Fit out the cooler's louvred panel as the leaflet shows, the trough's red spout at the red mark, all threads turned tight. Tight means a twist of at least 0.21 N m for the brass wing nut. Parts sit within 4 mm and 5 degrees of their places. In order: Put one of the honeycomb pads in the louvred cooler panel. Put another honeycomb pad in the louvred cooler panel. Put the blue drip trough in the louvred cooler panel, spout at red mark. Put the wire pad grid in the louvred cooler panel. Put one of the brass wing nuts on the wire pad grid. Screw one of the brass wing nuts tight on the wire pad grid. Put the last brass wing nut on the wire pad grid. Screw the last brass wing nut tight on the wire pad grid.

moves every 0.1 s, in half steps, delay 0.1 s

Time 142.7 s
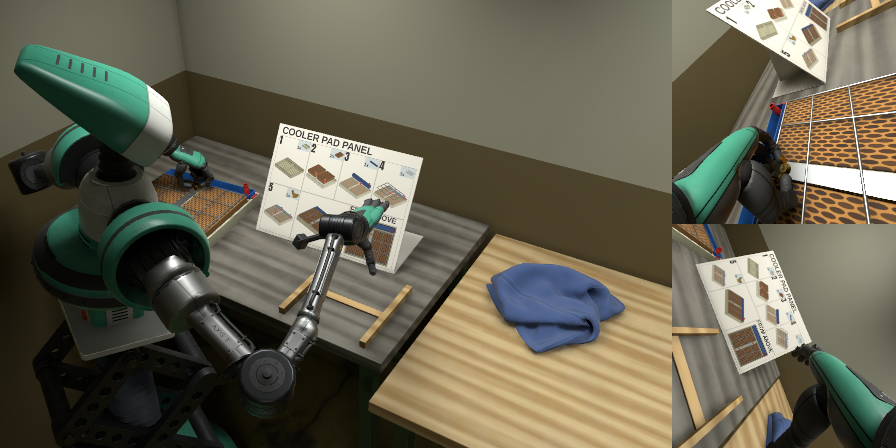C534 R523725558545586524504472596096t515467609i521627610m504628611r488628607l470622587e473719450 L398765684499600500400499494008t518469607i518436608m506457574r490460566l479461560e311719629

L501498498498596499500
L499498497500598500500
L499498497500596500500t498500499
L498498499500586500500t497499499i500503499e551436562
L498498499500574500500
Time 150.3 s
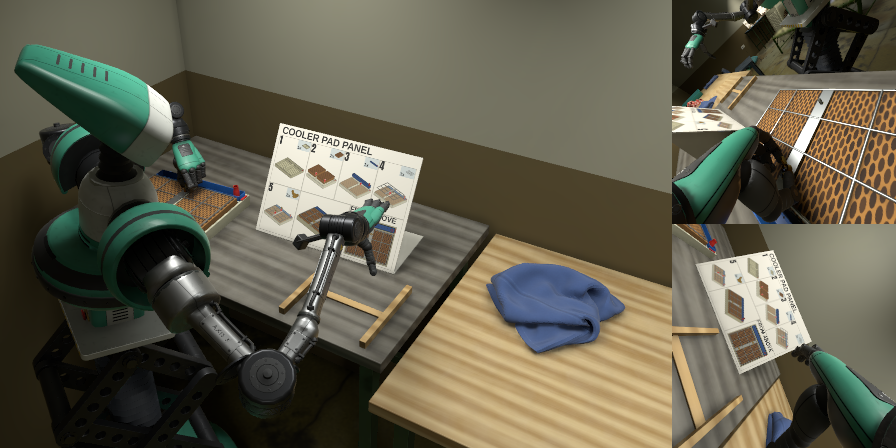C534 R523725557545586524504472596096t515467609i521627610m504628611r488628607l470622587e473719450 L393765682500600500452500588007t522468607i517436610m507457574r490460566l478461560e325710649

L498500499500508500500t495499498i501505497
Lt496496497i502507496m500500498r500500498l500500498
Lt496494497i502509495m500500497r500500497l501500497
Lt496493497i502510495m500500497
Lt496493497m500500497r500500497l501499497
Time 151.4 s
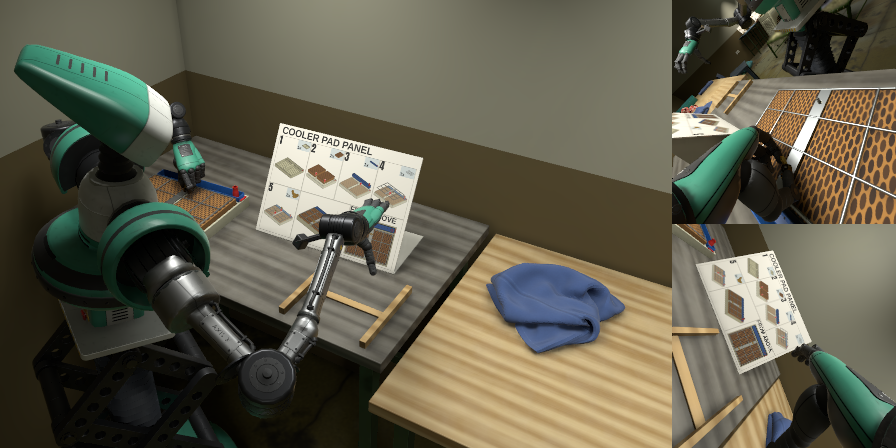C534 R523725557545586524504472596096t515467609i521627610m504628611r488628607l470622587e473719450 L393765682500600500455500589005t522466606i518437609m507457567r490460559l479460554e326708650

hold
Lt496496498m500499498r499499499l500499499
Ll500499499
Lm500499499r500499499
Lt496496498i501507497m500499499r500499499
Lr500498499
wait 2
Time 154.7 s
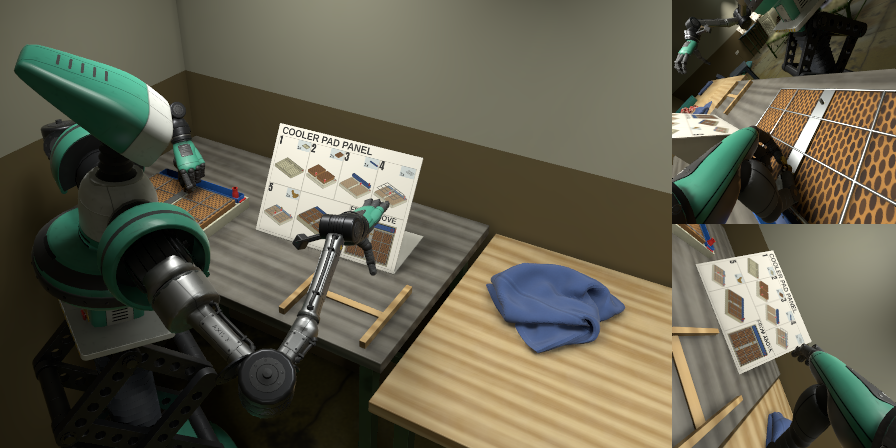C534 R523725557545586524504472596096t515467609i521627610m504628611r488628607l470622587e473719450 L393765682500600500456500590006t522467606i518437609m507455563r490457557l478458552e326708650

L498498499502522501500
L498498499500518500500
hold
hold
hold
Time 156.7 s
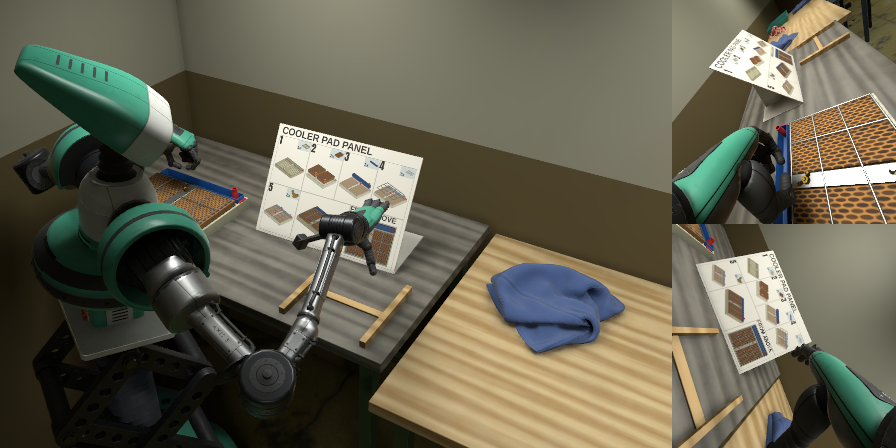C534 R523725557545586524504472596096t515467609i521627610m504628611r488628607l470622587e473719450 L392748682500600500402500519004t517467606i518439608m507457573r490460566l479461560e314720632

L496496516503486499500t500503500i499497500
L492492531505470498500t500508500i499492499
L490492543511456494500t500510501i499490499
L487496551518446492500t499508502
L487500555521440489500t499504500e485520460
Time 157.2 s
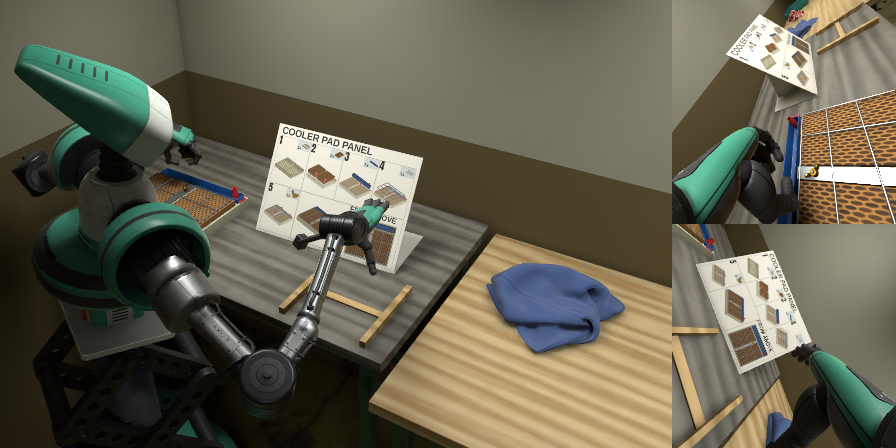C534 R523725557545586524504472596096t515467609i521627610m504628611r488628607l470622587e473719450 L391747688502600504400502499015t517474606i517432607m507457574r490460566l479461560e313722630

L487504555523440485500e487522456
L488506553524442481500
L489508551525442480500
L491510552521440478500
L493510553518440477500
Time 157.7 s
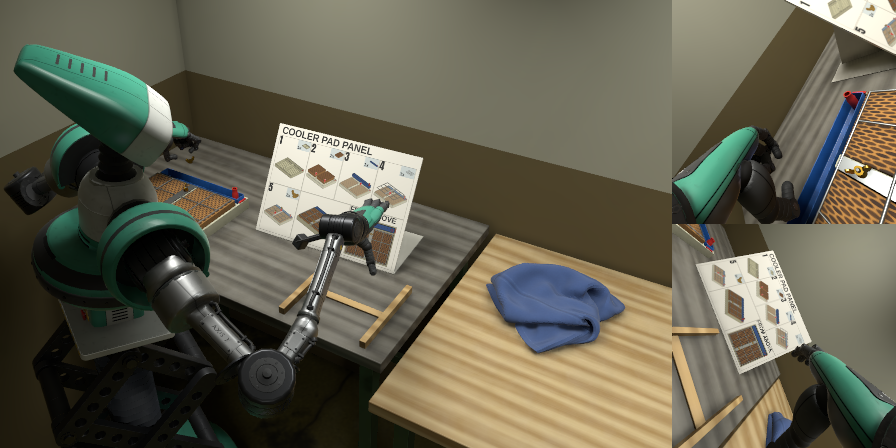C534 R523725557545586524504472596096t515467609i521627610m504628611r488628607l470622587e472719450 L387748703507596526416520450020t516478606i517428607m507457574r490460566l479461560e311729620

L492510555514440475500
L492508555507440475500
L492508555500440477500
L493508557496438477500
L493506557491438479500
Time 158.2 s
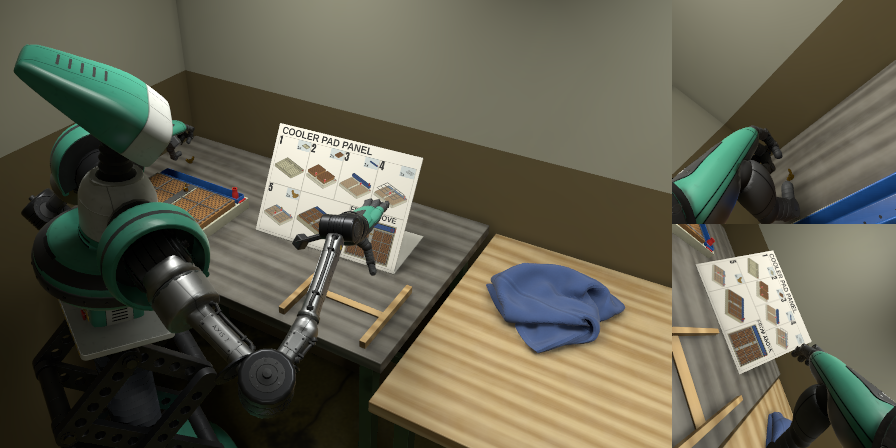C534 R523725557545586524504472596096t515467609i521627610m504628611r488628607l470622587e472719450 L385751718509592538460539417020t516478606i517428607m507457574r490460566l479461560e321742617

L494504555483440483500
L494504555477440487500
L492506555472440489500
L492508555471440493500
L493510553469442497500
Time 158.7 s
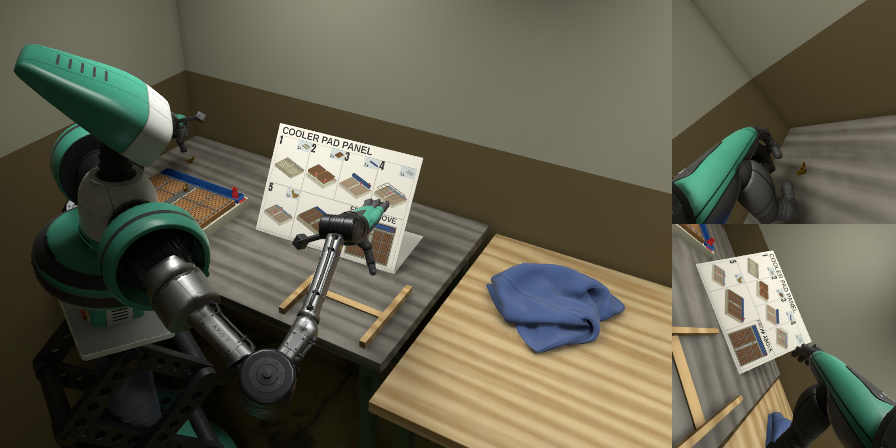C534 R523725557545586524504472596096t515467609i521627610m504628611r488628607l470622587e472719450 L383754734505597523522522405020t516478606i517428607m507457574r490460566l479461560e345745636

L491522552468442499500
L490534550472444500500
L491542539482456502500
L494542528490468503500
L497528514495482502500
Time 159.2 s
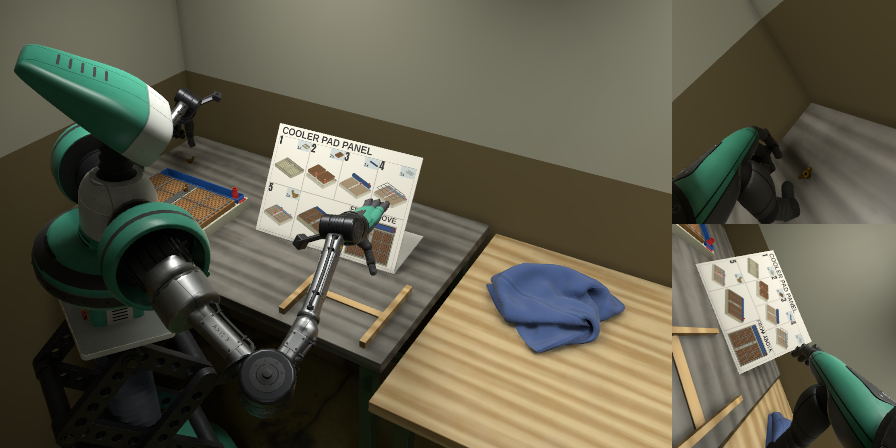C534 R523725558545586524504472596096t515467609i521627610m504628611r488628607l470622587e472718450 L382761744501600502561501421020t516478606i517428607m507457574r490460566l479461560e360735649

hold
hold
hold
L502518501502496501500
L504536501502494501500
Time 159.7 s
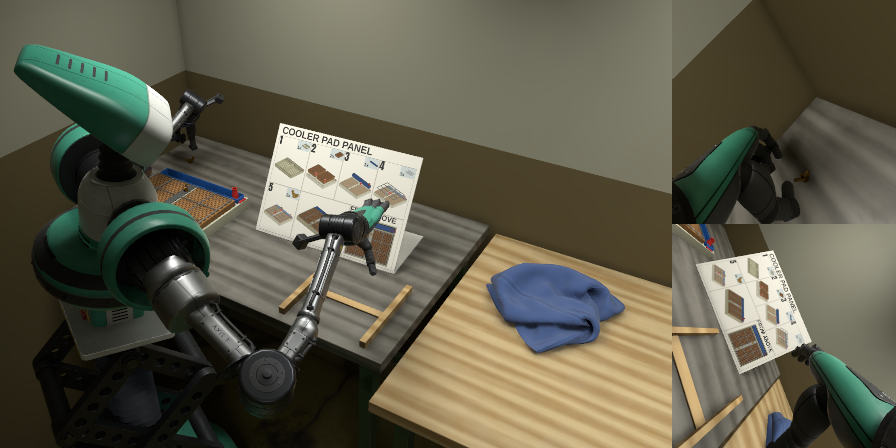C534 R523725557545586524504472596096t515467609i521627610m504628611r488628607l470622587e472719450 L381765746500600500567500426020t516478606i517428607m507457574r490460566l479461560e363733651

L506544502500494500500
L504544501501496498500
L500542500
L500538500
L500526500
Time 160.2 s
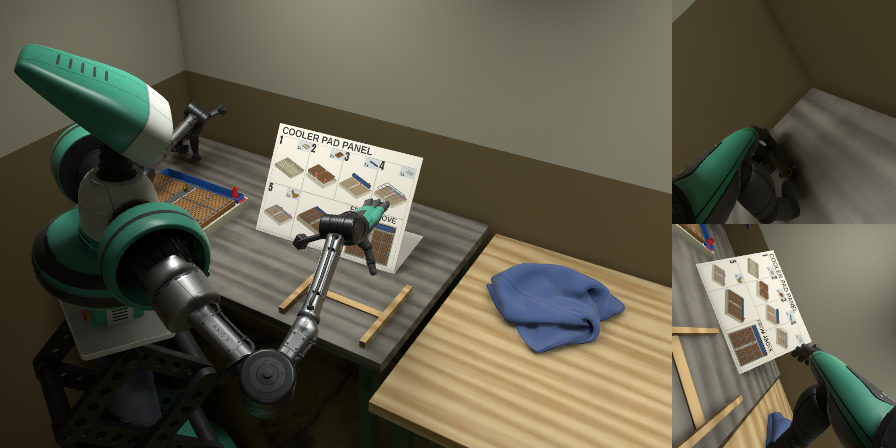C534 R523725557545586524504472596096t515467609i521627610m504628611r488628607l470622587e472719450 L382776746500600500570500428020t516478606i517428607m507457574r490460566l479461560e366735650

L500518500
hold
hold
hold
L498492499t501497500i500502500
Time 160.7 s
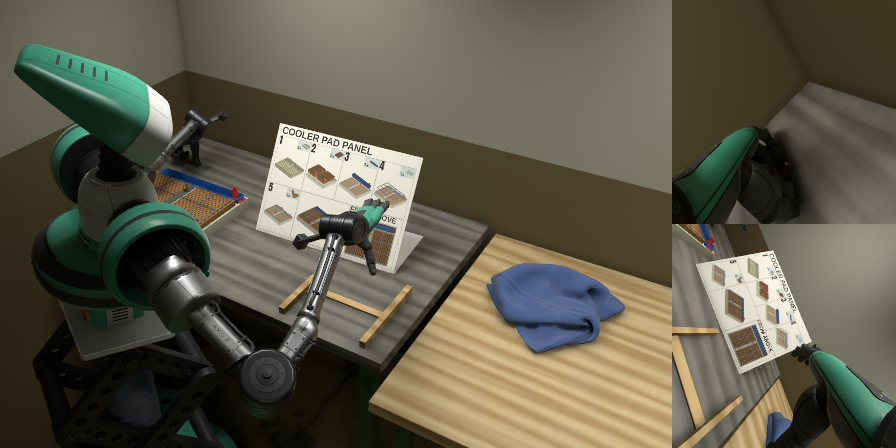C534 R523725557545586524504472596096t515467609i521627610m504628611r488628607l470622587e472719450 L382780746500600501570500428020t516478606i517428607m507457574r490460566l479461560e366735649

L496484499t501495500i500504501
L498484499i500504501
Li500505500
Lt500498500i501505500
Li501505500
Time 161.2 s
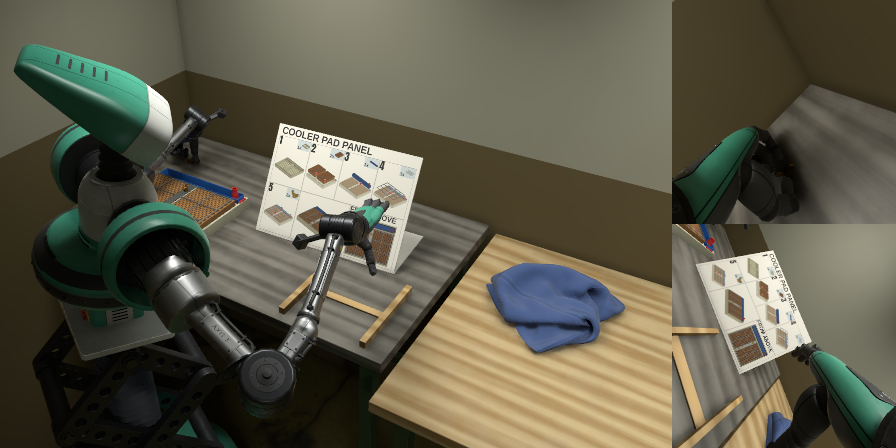C534 R523725557545586524504472596096t515467609i521627610m504628611r488628607l470622587e472719450 L382778746500600501570500428013t517473606i517434608m507457574r490460566l479461560e366735650

Lt500498500i501505500
Lt500497500i500505500
Lt500497500i500505500
Lt500496500i500505500
Lt500496500i500505500
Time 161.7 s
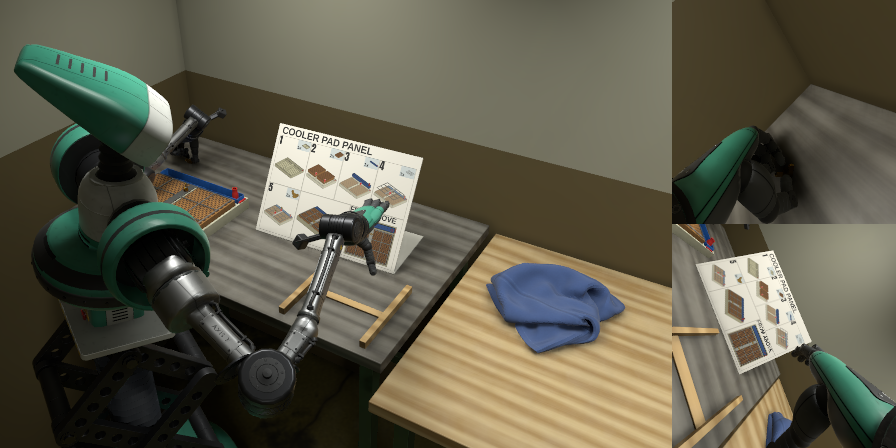C534 R523725557545586524504472596096t515467609i521627610m504628611r488628607l470622587e472719450 L382778746500600501570500428006t517470606i518441608m507457574r490460566l479461560e366735650

Lt500496500i500505500
Lt500497500i501505500
Lt500497500
Lt500497500
Lt500496500
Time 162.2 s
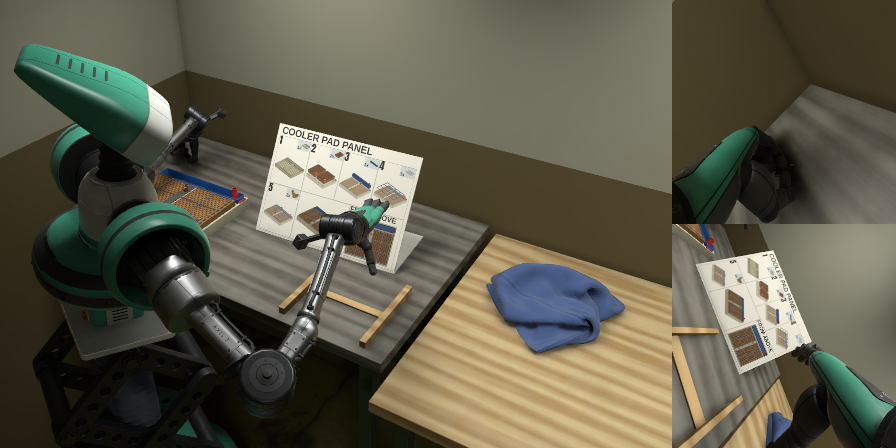C534 R523725557545586524504472596096t515467609i521627610m504628611r488628607l470622587e472719450 L382778746500600501570500428000t517464607i519448608m507457574r490460566l479461560e366735650

Lt500496500
Lt500495500
Lt500504499i499492499
Lt500510499i498487499
Lt500515499i498483499
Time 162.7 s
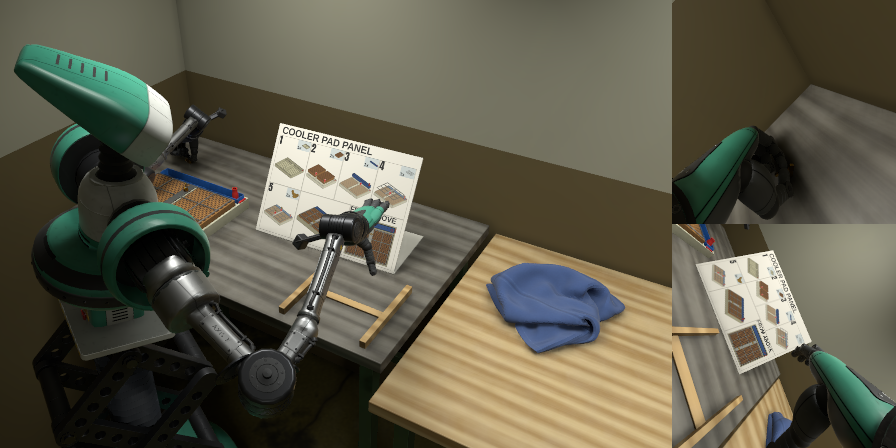C534 R523725557545586524504472596096t515467609i521627610m504628611r488628607l470622587e472719450 L382778746500600501570500428000t517462607i519444608m507457574r490460566l479461560e366735650

Lt499513501i498487500
Lt500509502
Lt500504500
hold
hold
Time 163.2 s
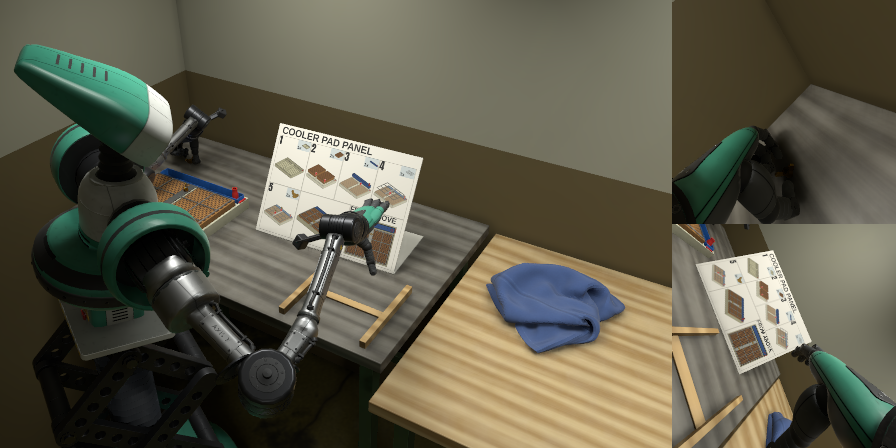C534 R523725557545586524504472596096t515467609i521627610m504628611r488628607l470622587e472719450 L382778746500600501570500428020t517478607i517429608m507457574r490460566l479461560e366735650

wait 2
L500506500499498502500
L499512502
L499514502500498500500
L499512502500498500500
L500508500
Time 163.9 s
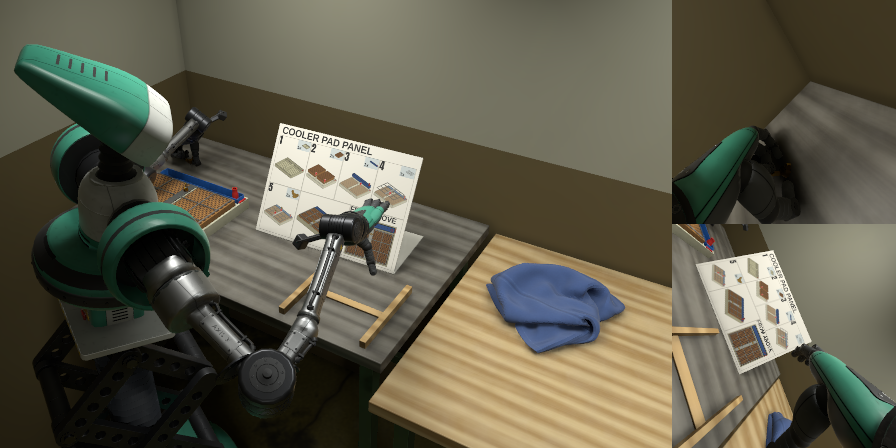C534 R523725557545586524504472596096t515467609i521627610m504628611r488628607l470622587e472719450 L382780747500600500571500430020t517478606i517428608m507457574r490460566l479461560e366735650

L500506500500498500500
Lm499499501
hold
hold
hold
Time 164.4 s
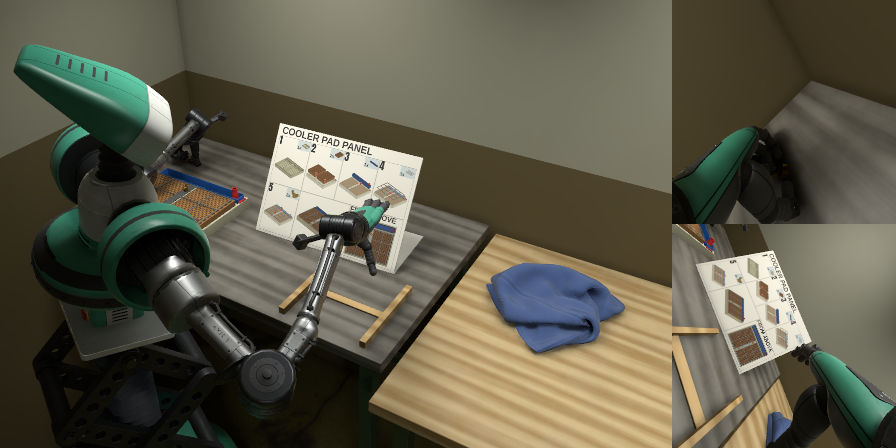C534 R523725557545586524504472596096t515467609i521627610m504628611r488628607l470622587e472719450 L382781747500600500572500430021t517478606i517429607m506456574r490460566l479461560e367735650

L501494498t500495501i500504501
L500486496
L499486497i501505500
Li501505500
Lt501499500i501505500
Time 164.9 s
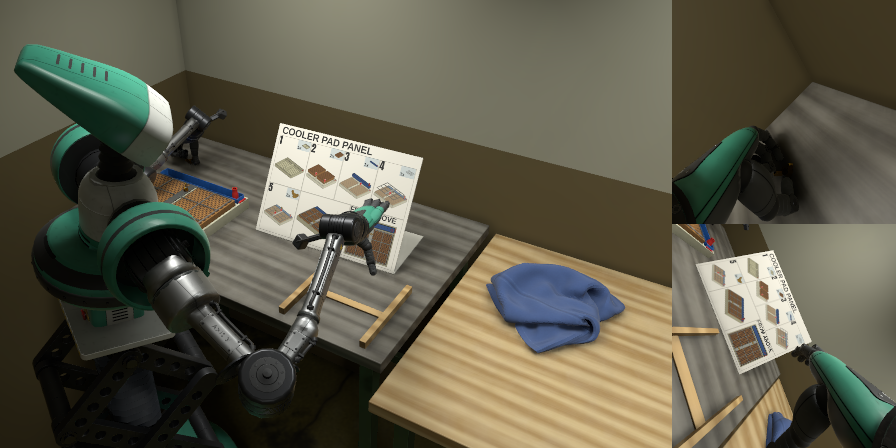C534 R523725557545586524504472596096t515467609i521627610m504628611r488628607l470622587e472719450 L381779746500600500572500430014t517473607i517433608m506456574r490460566l479461560e366735650

Lt501498500i501505500
Lt500497500i500505500
Lt500497500i500505500
Lt500497500i500505500
Lt500497499i500506499
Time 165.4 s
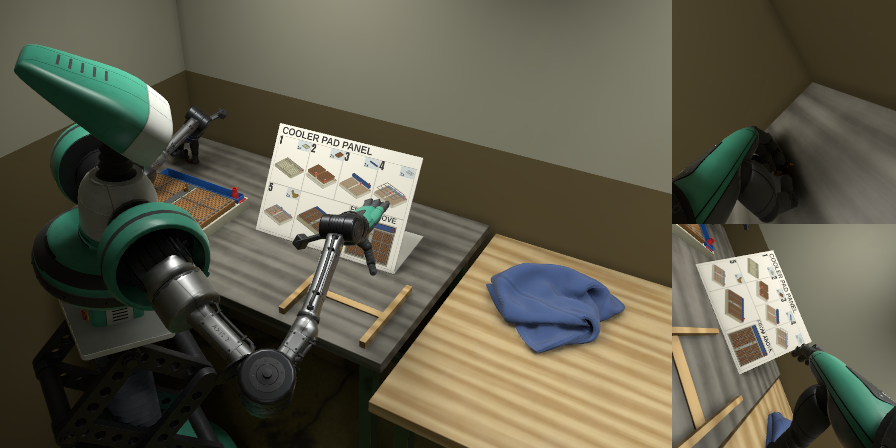C534 R523725557545586524504472596096t515467609i521627610m504628611r488628607l470622587e472719450 L382779746500600500572500430007t517470607i518440608m506456574r490460566l479461560e366735650

Lt500496499i501506499
Li501505500
Lt500499499i500502499
Lt501497498i501504497m500500498r500499498l500499498
Lm501500497r500500497
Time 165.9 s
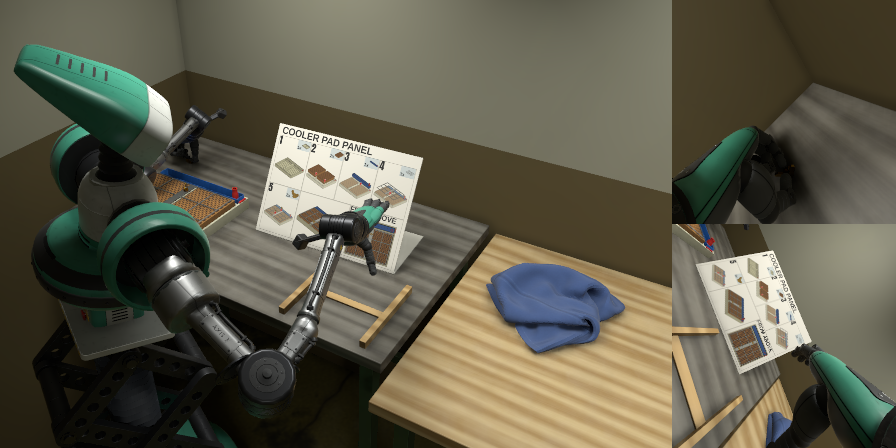C534 R523725557545586524504472596096t515467609i521627610m504628611r488628607l470622587e472719450 L381778746500600500572500430003t517468607i519444609m506456574r490460566l479461560e366735650

Lt501495497i501506497r500500497l501500497
L500496500t501494497m500500497r500500497l501500498
L499478502500502500500t500494497i501507497m500500497r500500497l501500498
L499452502500506500500t500493497i501508496m500500497l500500498e484490507
L500426500t500493496m500500497r500499497l500500498
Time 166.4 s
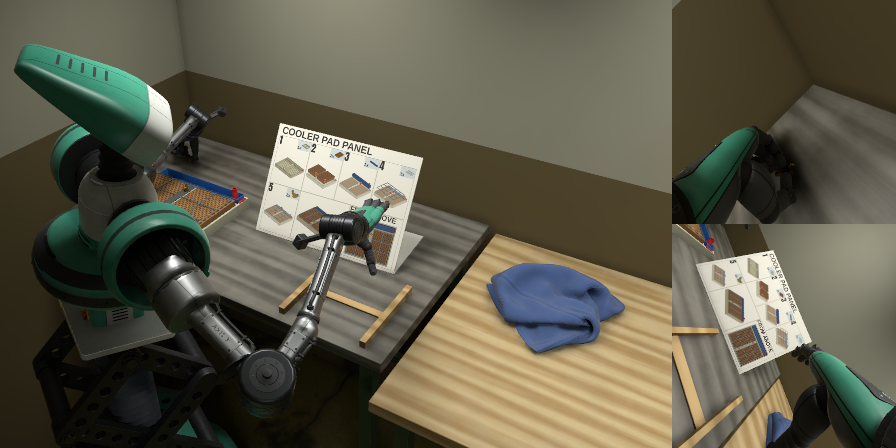C534 R523725558545586524504472596096t515467609i521627610m504628611r488628607l470622587e472719450 L382775746500600500571500430002t518467607i519444609m506456569r490460561l479461556e366735650

L501414498t501492496i502509495m500500497l500499498
L501424498500498500500
L501444498500494500500m500500497r500499498l500499498
L500470500m500500497l500499498
Lr500499498
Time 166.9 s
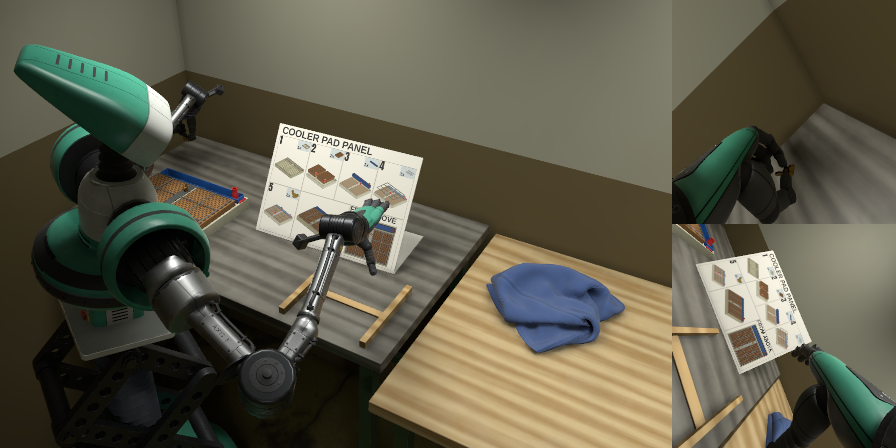C534 R523725557545586524504472596096t515467609i521627610m504628611r488628607l470622587e472719450 L382757746500600501572501430002t518467607i519444609m507456565r490458558l479459553e365730653

Lm500499498l500499499
hold
hold
Lr499499499l500500499 B492497497
B479493490
B466488484
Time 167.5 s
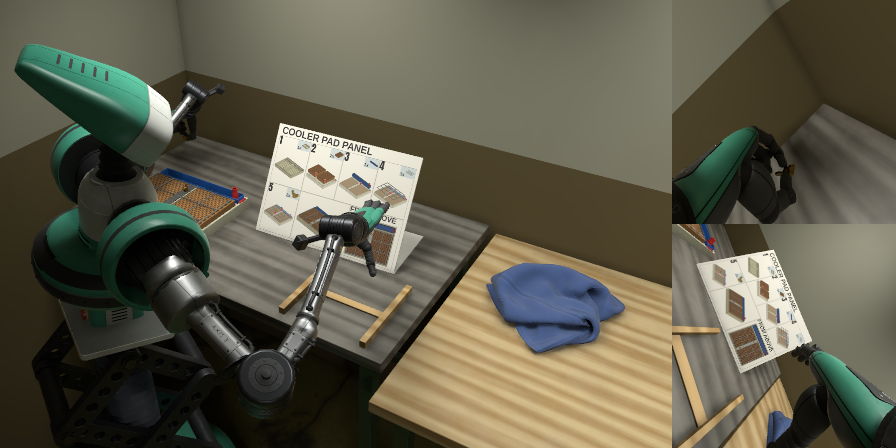C534 R522726556544587523505472596096t515467609i521627610m504628611r488628607l470622587e471719449 L382758746499600500571500430003t518467607i519444609m506455563r490457556l478458551e365730653

B455484479
B447480476
B445480475
B448481476
B454484478
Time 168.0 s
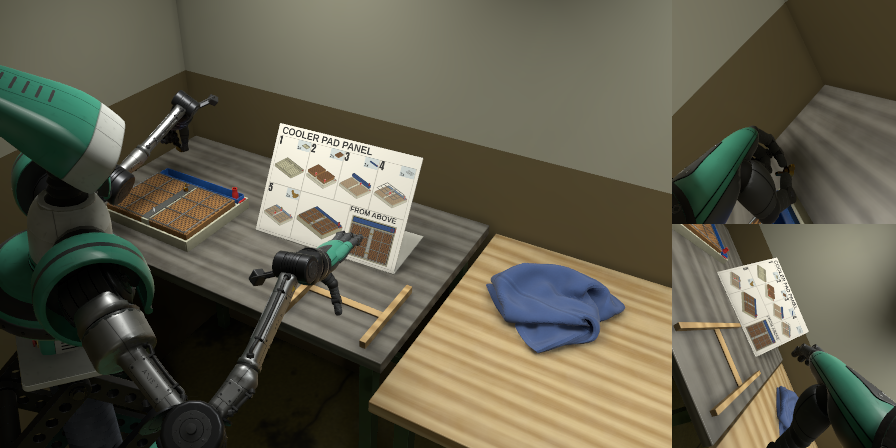C534 R504725522547586520512471595096t515467609i521627610m504628611r488628607l470622587e448718423 L380756723500600501565501424003t518467607i519444609m506455563r490457556l478458551e357730635

B464487483
B477491490
hold
hold
hold
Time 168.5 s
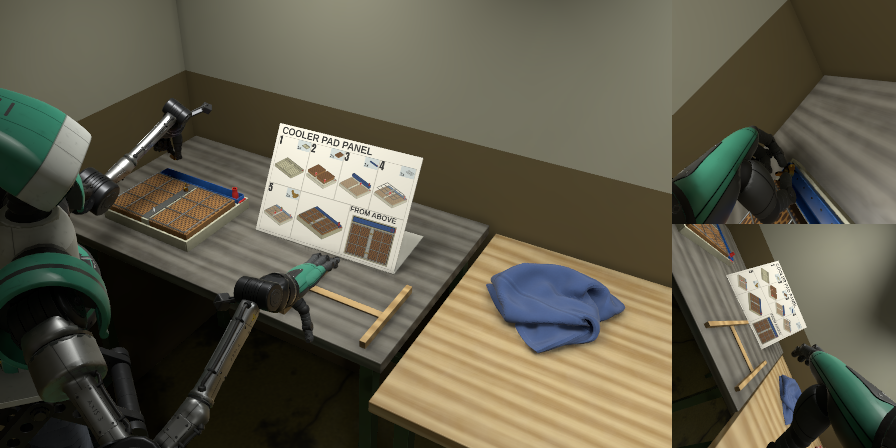C534 R494724506548586518516471594096t515467609i521627610m504628611r488628607l470622587e431719407 L379756712500600501562501421003t518467607i519444609m506455563r490457556l478458551e351730623

hold
hold
hold
hold
hold
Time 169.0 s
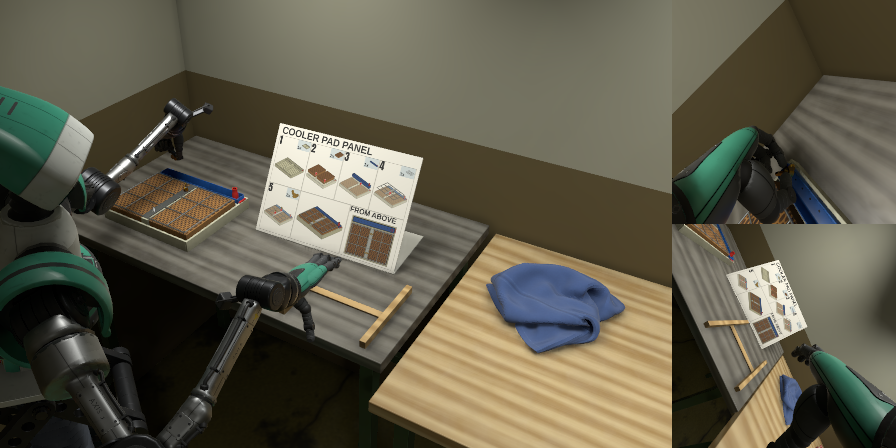C534 R494725507547586518516472594096t515467609i521627610m504628611r488628607l470622587e431719407 L379757713500600500562501421003t518467607i519444609m506455563r490457556l478458551e351730623

hold
hold
L496496471
L495496440500504500500
L494500414500508500500t501491495i501510494
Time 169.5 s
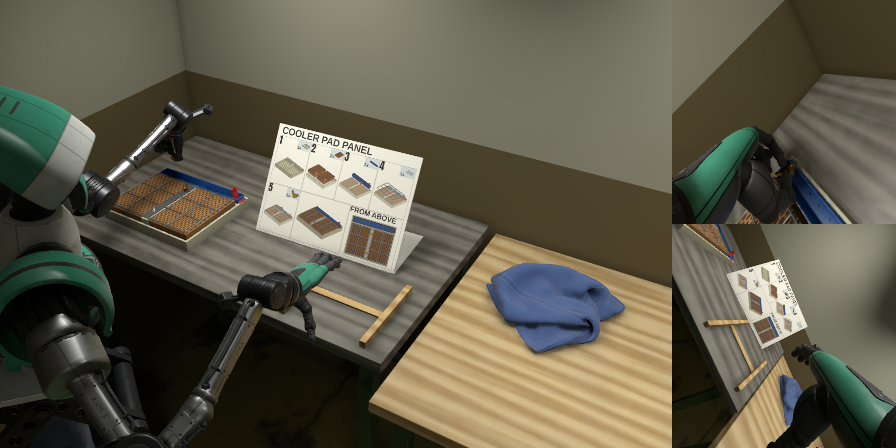C534 R495725507547586518516472595096t515467609i521627610m504628611r488628607l470622587e431719407 L379757709500600501562501421003t518467607i519444609m506455563r490457556l478458551e350731622

L492500398498512499500
L490502391498520499500
L490502391497528501500
L490504391497536501500
L490502393497540501500
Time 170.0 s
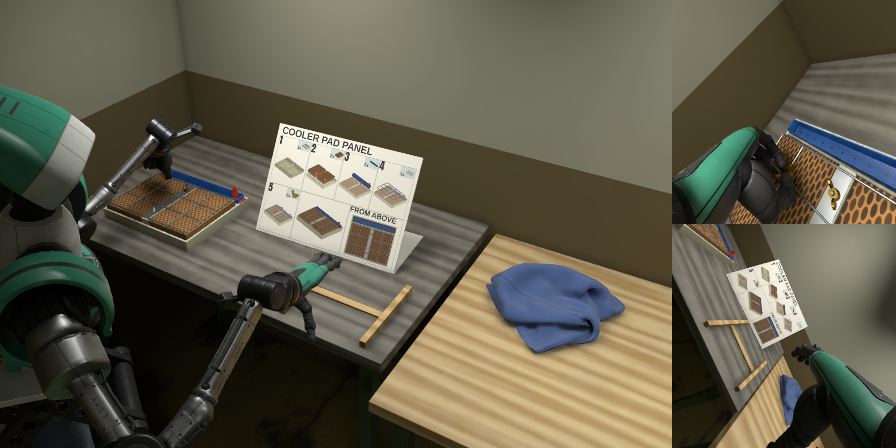C534 R495725507547586518516472595096t515467609i521627610m504628611r488628607l470622587e431719407 L376757682500600501547501412003t518467607i518444609m507455563r490457556l478458551e336746609

L487500394497540501500e435526434
L488500399497538501500
L491502413497530501500
L494504433498518499500
L497504464496508499500
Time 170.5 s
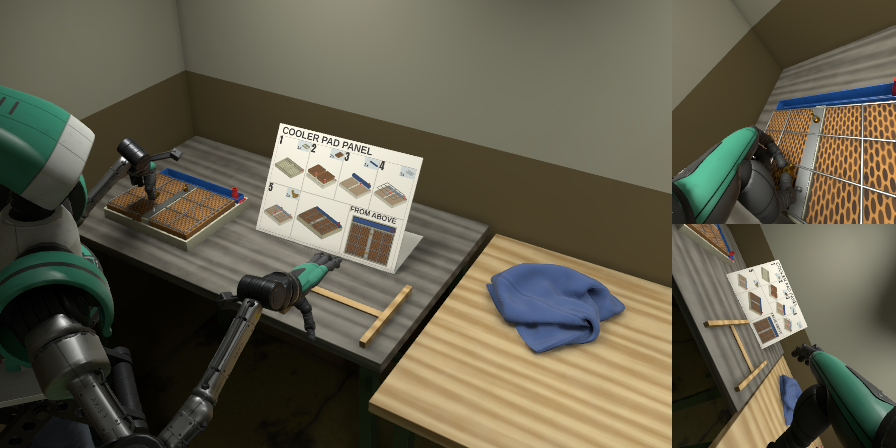C534 R495725507547586518516472594096t515467609i521627610m504628611r488628607l470622587e431719407 L373757657500600501517501402003t518467607i518444609m507455563r490457556l478458551e320753591

L500502489t501492495i502509495
Lt501493496i502508496
L500500500t500496497i501505497
Lm500500501l501500501
Lr500500501
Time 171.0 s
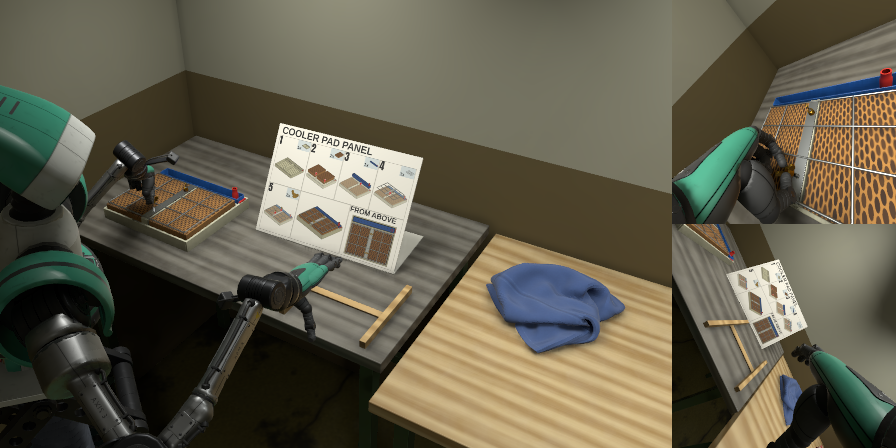C534 R495725507547586518516472595096t515467609i521627610m504628611r488628607l470622587e431719407 L373757654500600500515500401003t518467607i519444609m506455563r490457556l478458551e319754588

hold
L499500497
hold
hold
hold
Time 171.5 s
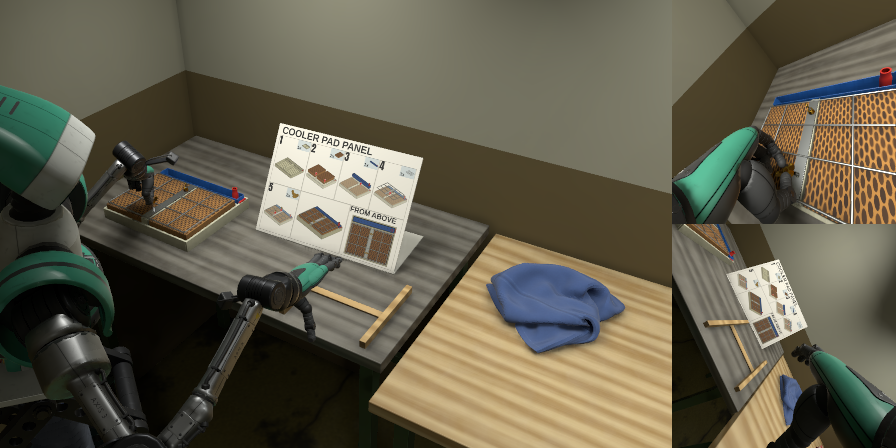C534 R495725507547586518516472595096t515467609i521627610m504628611r488628607l470622587e431719407 L373757654500600500515500401003t518467607i518443609m506455563r490457557l478458552e319754588

L497510501
L497518501
L497514501
hold
L498500499
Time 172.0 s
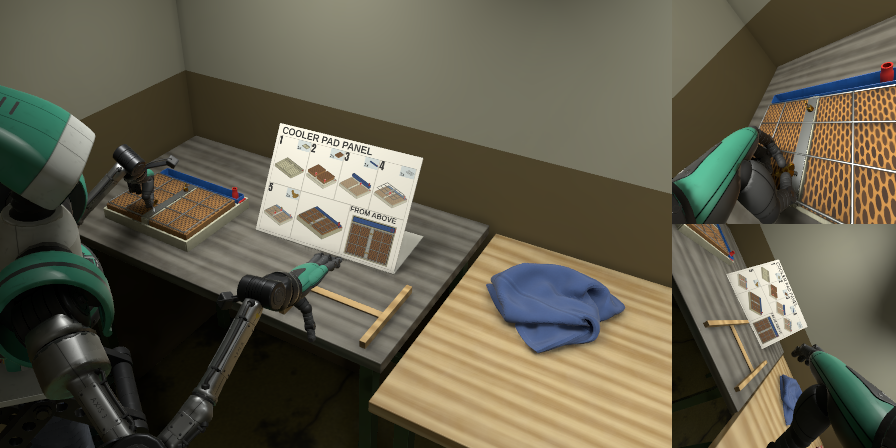C534 R495725507547586518516472595096t515467609i521627610m504628611r488628607l470622587e431719407 L372760654500600500515500401003t518467607i518443609m506455563r490457557l478458552e318754586

hold
L500500500
L500504500
L500506500
L500508500
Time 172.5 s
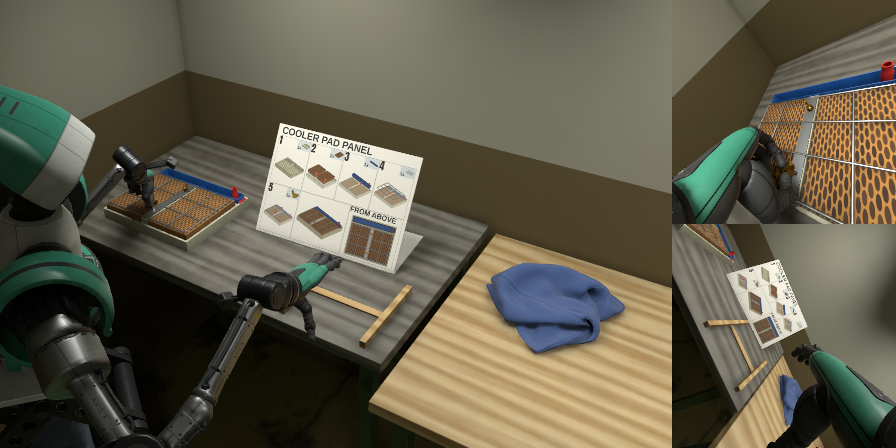C534 R495725507547586518516472595096t515467609i521627610m504628611r488628607l470622587e431719407 L372760654500600500515500401003t518467607i518443609m506455563r490457557l478458552e318754586

L500508500
L500506500
L500506500t500495498i501507496
Li501508496
Lt500493497r500500499
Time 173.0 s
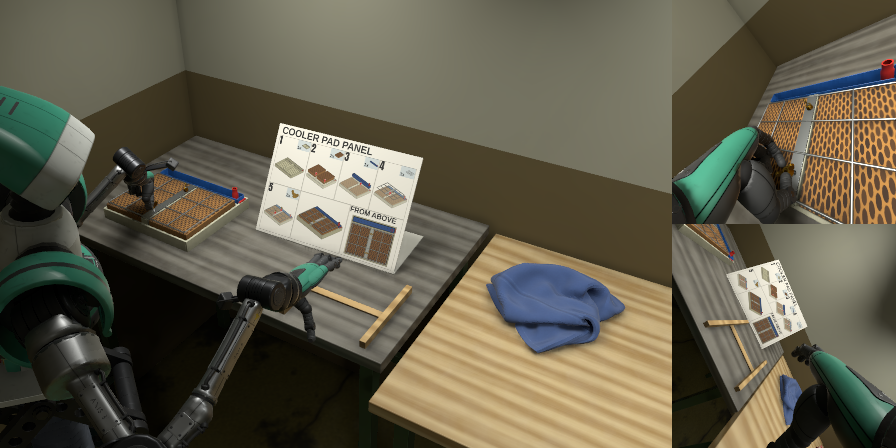C534 R495725507547586518516472594096t515467609i521627610m504628611r488628607l470622587e431718407 L372761654500600500515500401003t518467607i518443608m506455563r490457557l478458552e317754585

L500504500t501492496i502510495l500500499
L500498500t501491495m500500499
L500494500
L502492501
L503496499t500493496i501508496
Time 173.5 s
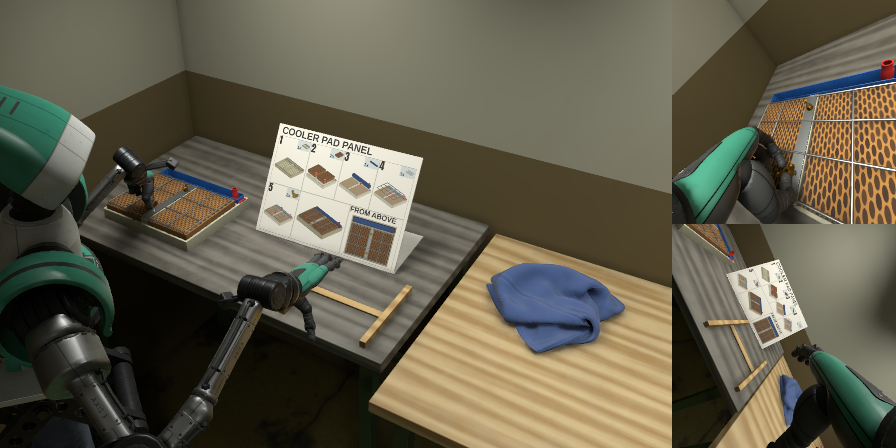C534 R495725507547586518516472595096t515467609i521627610m504628611r488628607l470622587e431719407 L372761654500600500515500401003t518467607i519444608m507455563r490457556l478458551e318754585

Lt500496497i501506497
L501506498m500500501l500500501
L500508500r500500501
L500506500l501500501
L500506500
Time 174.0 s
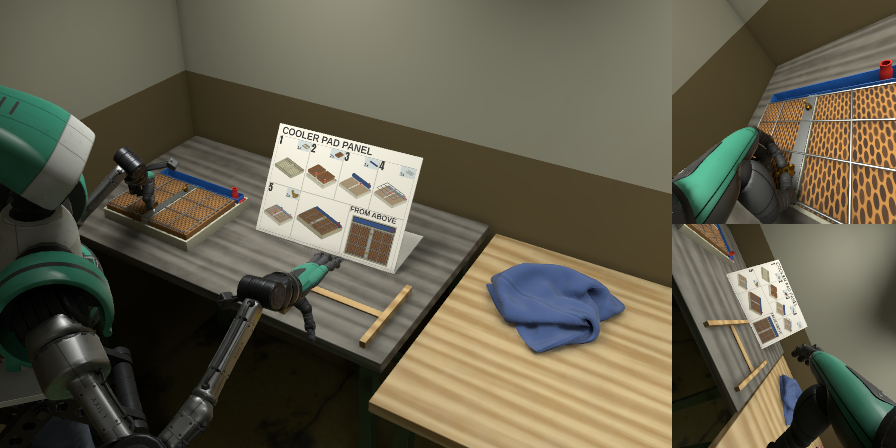C534 R495725507547586518516472594096t515467609i521627610m504628611r488628607l470622587e431719407 L373761654500600500515500401003t518467607i518444608m507455563r490457557l478458552e318755585

Lt500494497i501507496
Li502508496r500500499l500500499
Lt500492496
L499504502t500491495i502510495
L500498500t500490495m500500499
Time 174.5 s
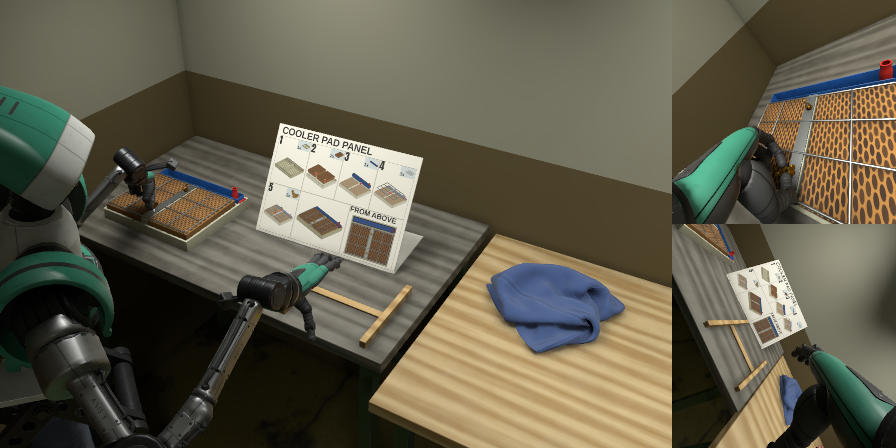C534 R495725507547586518516472594096t515467609i521627610m504628611r488628607l470622587e431719407 L373761654500600500516500401003t518467607i520444608m507455563r490457556l478458551e318755585

L500494500
L497494501
L494496500
L496500499
L498504499
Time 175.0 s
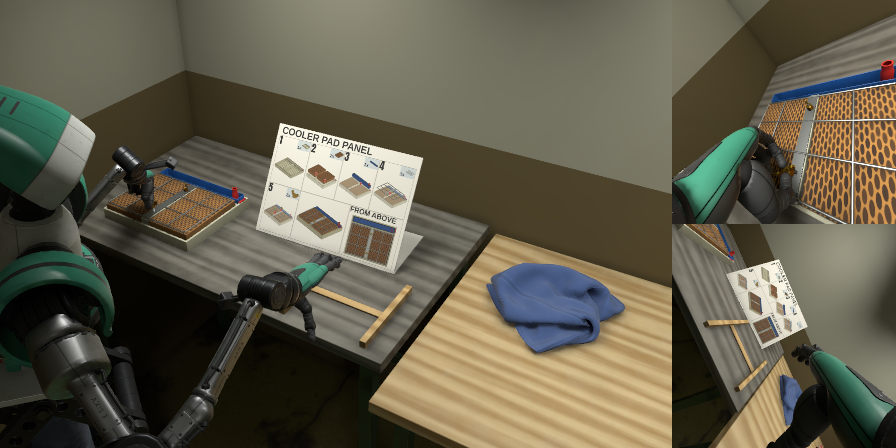C534 R495725507547586518516472595096t515467609i521627610m504628611r488628607l470622587e431719407 L372760654500600500515500401003t517467608i519444609m507455562r490457556l478458551e318755585

L500508500
L500508500
Le491496501
hold
hold
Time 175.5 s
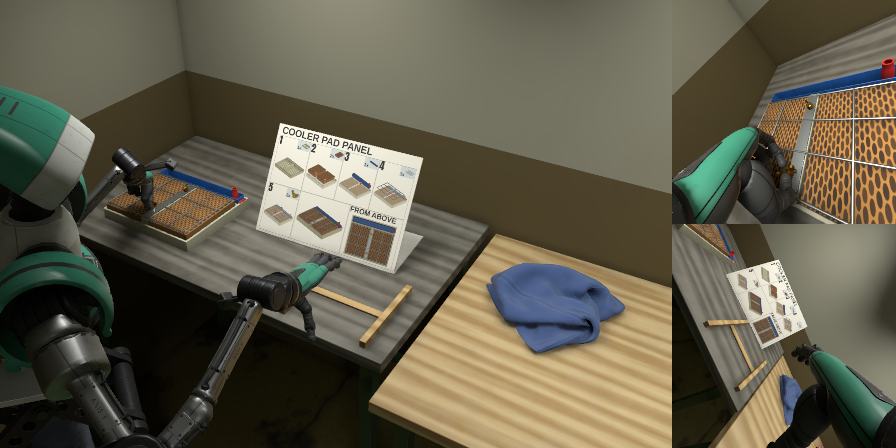C534 R495725507547586518516472594096t515467609i521627610m504628611r488628607l470622587e431718407 L372761654500600500516500401003t517467608i519444609m507455562r490457556l478458551e317754585

L502498501
L502492501
L503492503
L502496505
L501502503
